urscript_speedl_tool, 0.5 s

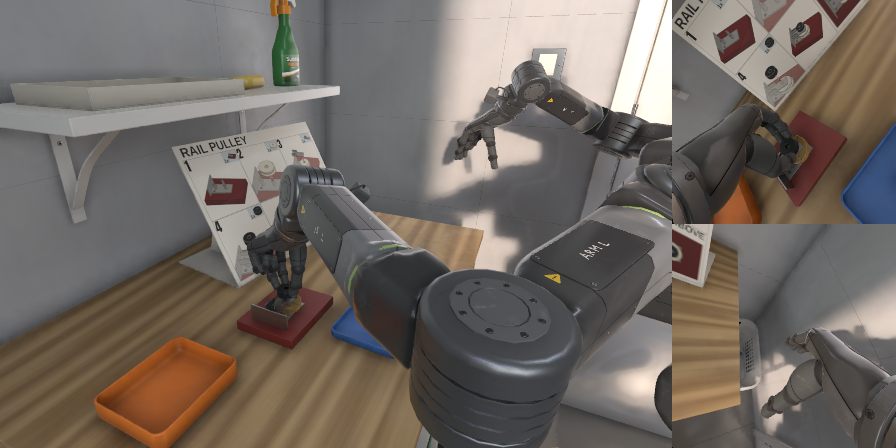R 366 235 992, 0 100 0, -52 0 86, 96, tips 15 -12 123, 21 106 124, 4 106 125, -13 107 122, -28 104 102. L -83 353 565, 1 100 0, 62 -1 -78, 24, tips 15 -27 124, 24 -66 125, 6 -66 125, -10 -42 57, -22 -41 52. Base. Camera 419, 0 39 92, 100 0 0

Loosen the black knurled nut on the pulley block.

speedl(in_tool([0.000, 0.000, 0.000, 0.00, 0.00, 0.00]), a=5) # right
rq_move(0) # right
set_thumb([0.000, 0.000, 0.000]) # right
set_index([0.000, 0.000, 0.000]) # right
set_middle([0.000, 0.000, 0.000]) # right
set_ring([0.000, 0.000, 0.000]) # right
set_little([0.000, 0.000, 0.000]) # right
speedl(in_tool([0.000, 0.000, 0.001, 0.00, 0.00, -1.89]), a=5) # left
rq_move(232) # left
set_thumb([0.000, 0.000, 0.000]) # left
set_index([0.000, 0.000, 0.000]) # left
set_middle([0.000, 0.000, 0.000]) # left
set_ring([0.000, 0.000, 0.000]) # left
set_little([0.000, 0.000, 0.000]) # left
set_base([0.000, 0.000, 0.000])
